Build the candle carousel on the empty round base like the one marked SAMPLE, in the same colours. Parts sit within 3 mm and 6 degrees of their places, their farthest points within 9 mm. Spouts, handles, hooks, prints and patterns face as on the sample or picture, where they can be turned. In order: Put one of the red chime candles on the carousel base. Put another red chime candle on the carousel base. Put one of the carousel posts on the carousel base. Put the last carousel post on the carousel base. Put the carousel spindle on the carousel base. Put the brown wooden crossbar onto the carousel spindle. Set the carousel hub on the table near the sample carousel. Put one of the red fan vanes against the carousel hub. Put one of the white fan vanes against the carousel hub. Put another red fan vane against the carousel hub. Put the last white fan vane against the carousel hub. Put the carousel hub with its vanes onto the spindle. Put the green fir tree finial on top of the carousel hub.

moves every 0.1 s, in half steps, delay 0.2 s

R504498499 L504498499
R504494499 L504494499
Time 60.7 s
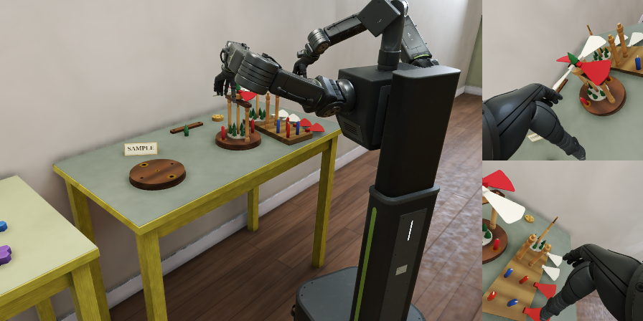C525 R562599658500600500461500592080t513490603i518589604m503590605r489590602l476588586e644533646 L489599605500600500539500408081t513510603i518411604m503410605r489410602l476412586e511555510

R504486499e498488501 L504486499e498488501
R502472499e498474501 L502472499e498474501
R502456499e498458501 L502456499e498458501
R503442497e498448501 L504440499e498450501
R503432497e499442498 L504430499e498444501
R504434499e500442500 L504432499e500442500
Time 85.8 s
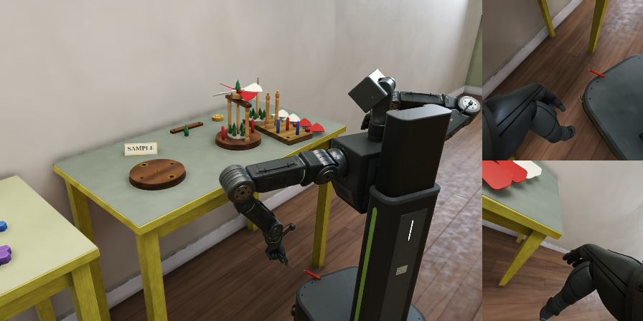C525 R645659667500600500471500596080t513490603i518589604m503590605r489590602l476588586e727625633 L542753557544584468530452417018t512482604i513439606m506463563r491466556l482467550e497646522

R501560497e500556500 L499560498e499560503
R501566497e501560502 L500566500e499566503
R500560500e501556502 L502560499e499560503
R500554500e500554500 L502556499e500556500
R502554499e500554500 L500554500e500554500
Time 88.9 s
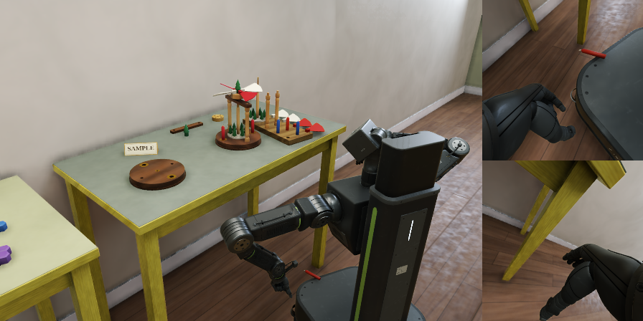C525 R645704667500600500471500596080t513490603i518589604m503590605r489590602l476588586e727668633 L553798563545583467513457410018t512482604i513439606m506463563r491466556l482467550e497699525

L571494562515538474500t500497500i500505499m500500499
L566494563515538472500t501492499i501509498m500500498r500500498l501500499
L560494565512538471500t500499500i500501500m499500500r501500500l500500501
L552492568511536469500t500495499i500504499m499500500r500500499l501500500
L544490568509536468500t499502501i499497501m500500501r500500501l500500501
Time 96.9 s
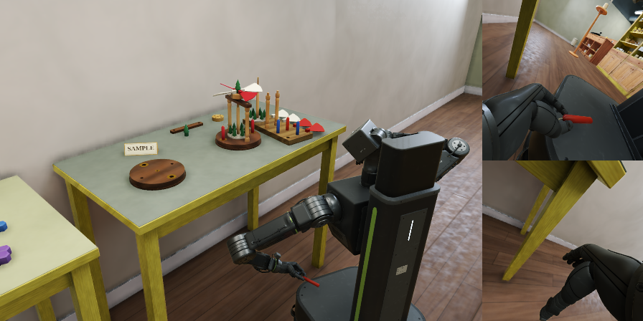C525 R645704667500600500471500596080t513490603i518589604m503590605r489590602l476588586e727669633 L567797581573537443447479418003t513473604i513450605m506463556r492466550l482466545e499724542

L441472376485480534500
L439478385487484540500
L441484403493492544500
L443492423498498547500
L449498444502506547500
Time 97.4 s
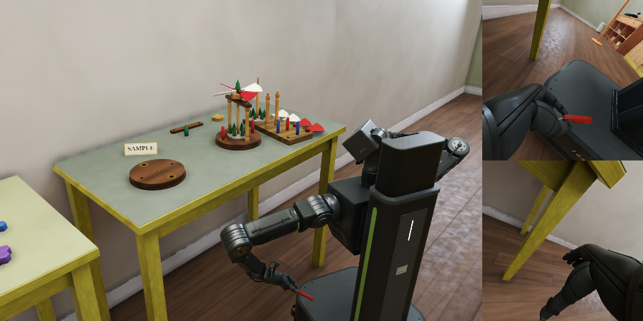C525 R645704667500600500471500596080t513490603i518589604m503590605r489590602l476588586e727669633 L555792557570551449467460415003t513473604i513450605m506463556r492466550l482466545e496700526

L453504464504510547500
L459508481508516546500
L465510494512518545500
L468512506517520543500
L473512515519522540500
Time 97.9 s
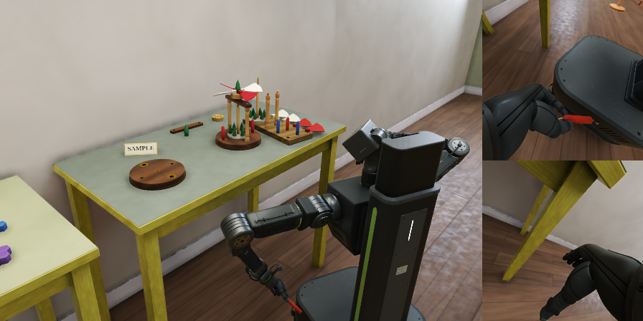C525 R645704667500600500471500596080t513490603i518589604m503590605r489590602l476588586e727669633 L545794549546571447475453415003t513473604i513450605m506463556r492466550l482466545e497688522

L475514520520524538500
L476514524522526537500
L479514527524526537500
L480514531526526536500
L481514533527528533500
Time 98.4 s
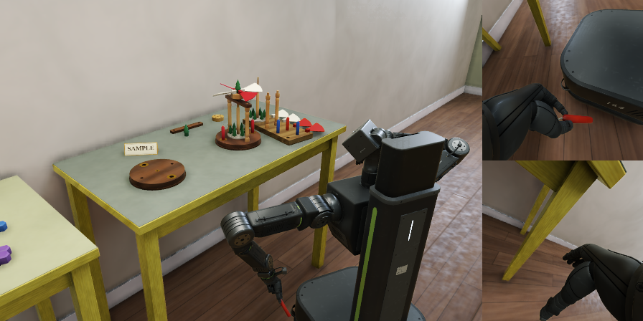C525 R645704667500600500471500596080t513490603i518589604m503590605r489590602l476588586e727669633 L539797553517587453473458413003t513473604i513450605m506463556r492466550l482466545e497688522

L483514533528528531500
L484512530525524526500
L488510529521520521500
L492506521515516516500
L494504514512512511500
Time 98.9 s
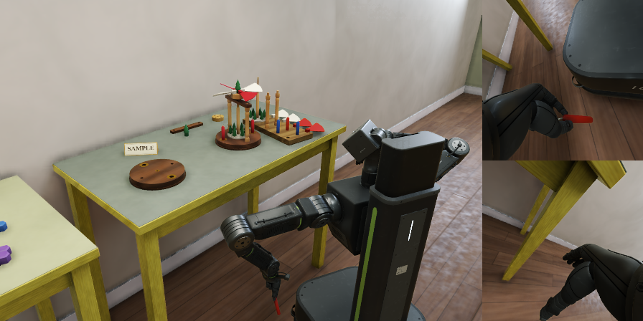C525 R645704667500600500471500596080t513490603i518589604m503590605r489590602l476588586e727669633 L535800560492594468465467412003t513473604i513450605m506463556r492466550l482466545e497692522

hold
hold
hold
hold
hold
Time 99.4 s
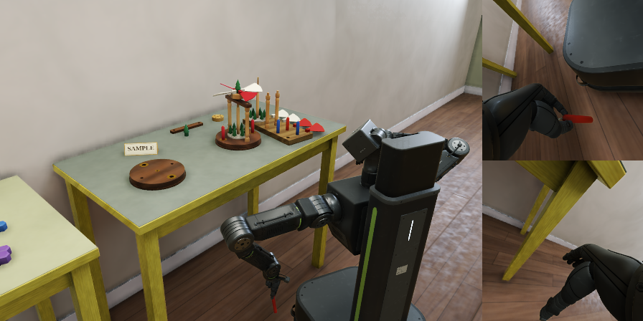C525 R645704667500600500471500596080t513490603i518589604m503590605r489590602l476588586e727669633 L534801562485595474462470412003t513473604i513450605m506463556r492466550l482466545e497693522

R502498499 L500498500t502493498i501506498r500499499
R502494499e500494500 L500494500e501496497
R502486499e500486500 L500486500e501488497
R501476497e500476500 L500478500e501480497
R499468498e500470500 L500470500e500470500
R499460498e500462500 L500460500e500462500
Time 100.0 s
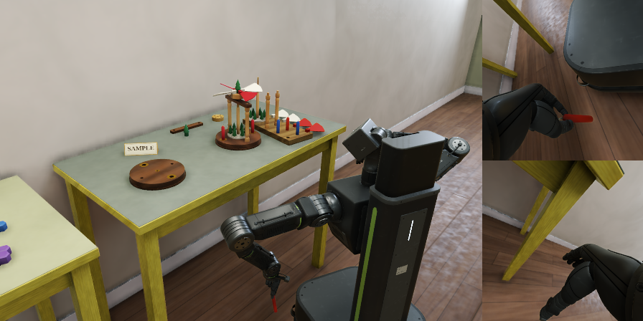C525 R645702667500600500471500596080t513490603i518589604m503590605r489590602l476588586e727667633 L534799562486595474462470412003t514473604i513450605m506463556r492465549l482466545e497691522

R500452500e500454500 L502452499e500454500
R502444499e500448500 L502444499e501446497
R502438499e500442500 L500436500e501438497
R502434499e499438498 L500432500e501434497
R501434497e499438498 L500434500e501436497
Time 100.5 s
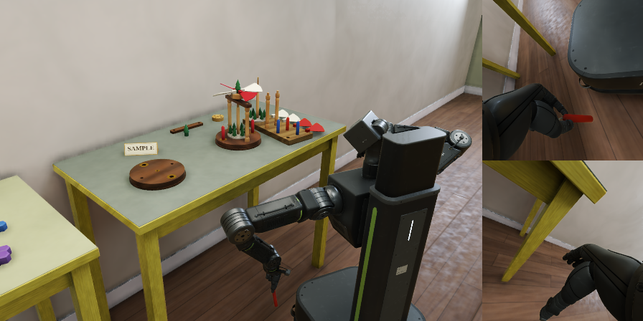C525 R645692667500600500471500596080t513490603i518589604m503590605r489590602l476588586e727658633 L534789562485595474462470412003t514473604i513450605m506463556r492465549l482466545e497682521

R499440498e500442500 L499440498e500440500
R499444498e500444500 L500444500e500444500
R500446500e500446500 L500446500t500493498e500446500
R502448499e500448500 L500448500e500448500
R502446499e500446500 L502446499e500446500
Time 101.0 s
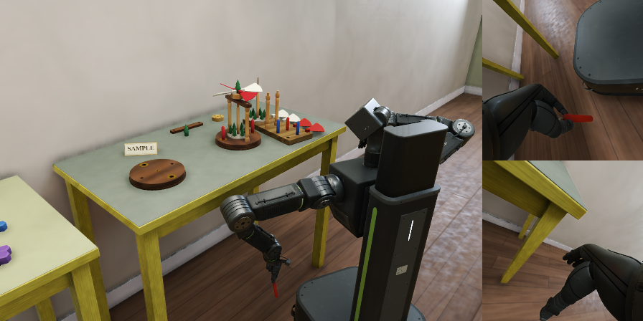C525 R645680667500600500471500596080t513490603i518589604m503590605r489590602l476588586e727646633 L534777562486595474462470412003t514472604i513450605m506463556r492465549l482466545e498670521

R501444497e500446500 L502444499e500444500
R501444497e500446500 L502444499e500444500
R502446499e500446500 L499446498e500446500
R502444499e500444500 L500444500e500444500
R500440500e500442500 L500440500e500442500
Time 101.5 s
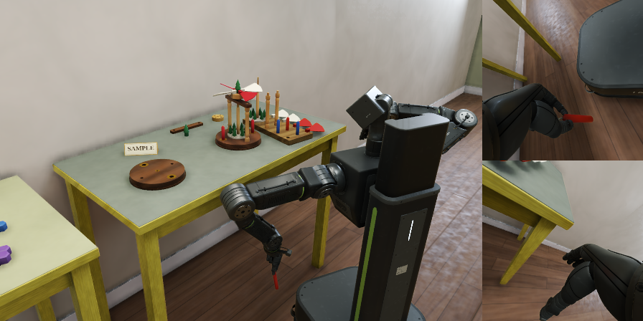C525 R645669667500600500471500596080t513490603i518589604m503590605r489590602l476588586e727635633 L534766562486595474462470412003t514472604i513450605m506463556r492465549l482466545e498659521

R499444498e500444500 L500444500e500446500
R499446498e500446500 L499446498e500446500
R501448497e500448500 L500448500e500448500
R502446499e500448500 L502448499e500448500
R502446499e500448500 L502446499e500448500
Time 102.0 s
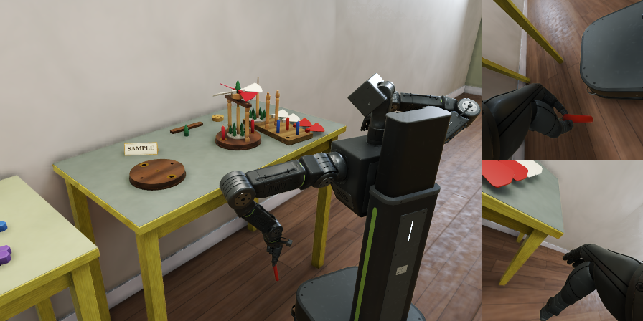C525 R645658667500600500471500596080t513490603i518589604m503590605r489590602l476588586e727624633 L534755562486595474462470412003t514472604i513450605m506463556r492465549l482466545e498648521

R502446499e500448500 L502446499e500446500
R501446497e500446500 L499446498e500446500
R501442497e500444500 L499442498e500444500
R501444497e500444500 L500444500e500444500
R500444500e500444500 L502444499t499493498e500446500
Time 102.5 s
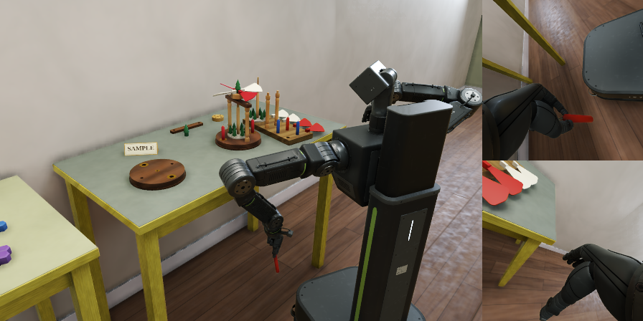C525 R645647667500600500471500596080t513490603i518589604m503590605r489590602l476588586e727613633 L534744562485595474462470412003t514472604i513450605m506463556r492465549l482466545e498637521

R500448500e500446500 L502448499e500448500
R500448500e500448500 L501448497e500448500
R501448497e500450500 L499448498e500448500
R501448497e500450500 L500448500e500448500
R501448497e500450500 L500446500e500448500
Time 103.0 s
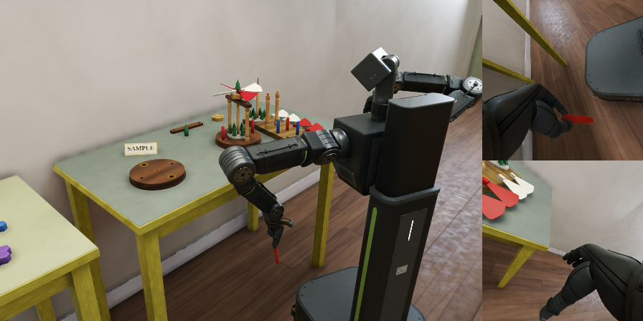C525 R645636667500600500471500596080t513490603i518589604m503590605r489590602l476588586e727602633 L534734562486595474462470412003t512472604i513450605m506463556r492465549l482466545e498626521

R502448499e500450500 L500448500e500450500
R502448499e500448500 L502448499e500448500
R502448499e500446500 L502448499e500448500
R501444497e500444500 L502446499e500446500
R501444497e500444500 L499444498t502494499e500444500
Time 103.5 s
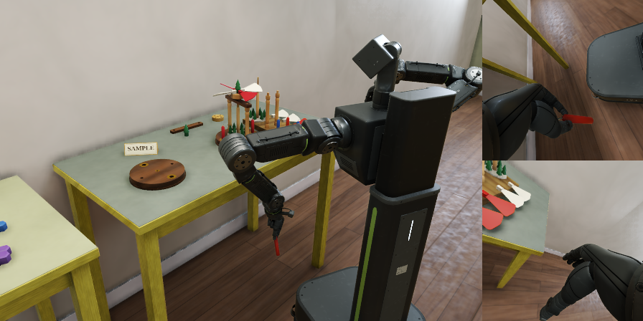C525 R645626667500600500471500596080t513490603i518589604m503590605r489590602l476588586e727592633 L534723562486595474462470412003t512472604i513450605m506463556r492465549l482466545e498616521

R501442497e500444500 L499442498e500442500
R501442497e500444500 L499442498e500442500
R502444499e500444500 L502444499e500444500
R500444500e500444500 L502446499e499446503
R500448500e500448500 L502448499e501448502
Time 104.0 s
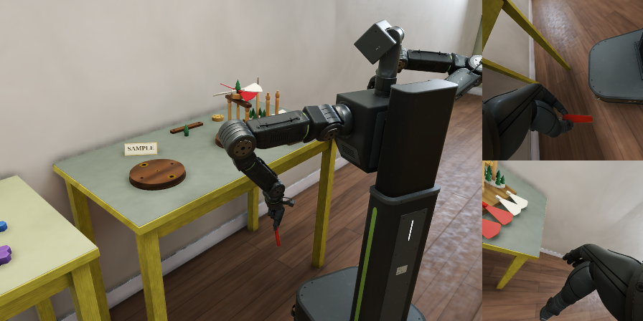C525 R645615667500600500471500596080t513490603i518589604m503590605r489590602l476588586e727581633 L534712562486595474462470412003t513473605i513450605m506463556r492465549l482466545e498604521

R499452498e500452500 L501452497e500452500
R501458497e501456502 L499458498e500458500
R501466497e503460501 L500466500e499464504
R502476499e503470501 L500476500e497474505
R502484499 L502484499
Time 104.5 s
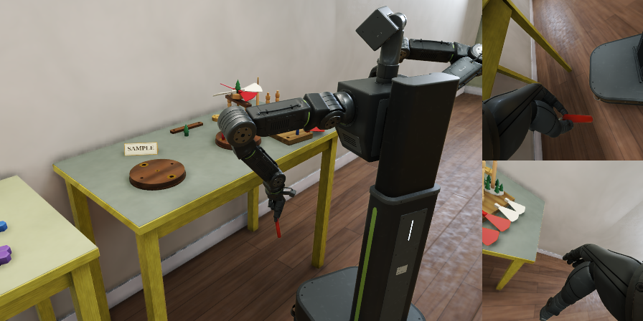C525 R645606667500600500471500596080t513490603i518589604m503590605r489590602l476588586e727571633 L534703562486595474462470412003t513473605i513450605m506463556r492465549l482466545e497595522

hold
hold
hold
R501498497
hold
hold
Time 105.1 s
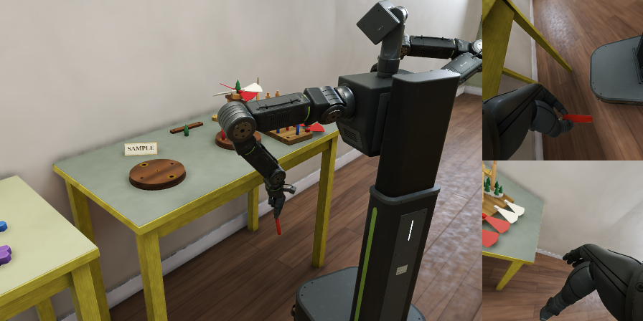C525 R645604667500600500471500596080t513490603i518589604m503590605r489590602l476588586e727569633 L534701562486595474462470412003t513473605i513450605m506463556r492465549l482466545e497593522

hold
R501492497e500492500 L499492498t500493498i501506499e500492500
R501480497e500480500 L499480498e500482500
R501466497e500466500 L499466498e500466500
R501452497e500454500 L502452499e500454500
R502438499e500444500 L502440499e501442497
R502430499e497438499 L502430499e503432495
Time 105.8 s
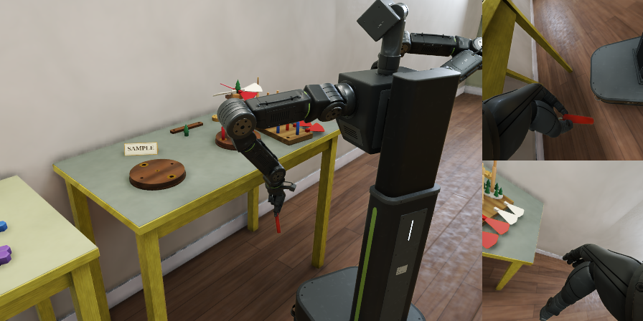C525 R645599667500600500471500596080t513490603i518589604m503590605r489590602l476588586e727564633 L534696562486595474462470412003t513472604i513450606m506463556r492465549l482466545e497589522

R502432499e497440499 L499432498e501434496
R501440497e500444500 L499440498e501442497
R501444497e500446500 L499446498e500446500
R501446497e500444500 L502444499e500446500
R500444500e500442500 L502444499e500444500
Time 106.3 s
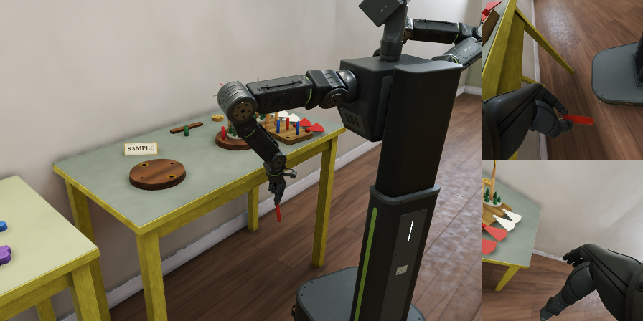C525 R645587667500600500471500596080t513490603i518589604m503590605r489590602l476588586e727553633 L534684562485595474462470412003t513472604i513450606m506463556r492465549l482466545e498576521

R502446499e500444500 L502444499e500446500
R502442499e500444500 L501442497e500442500
R501444497e500446500 L501444497e501444502
R501444497e500446500 L499446498e500446500
R501444497e500446500 L500446500e500446500
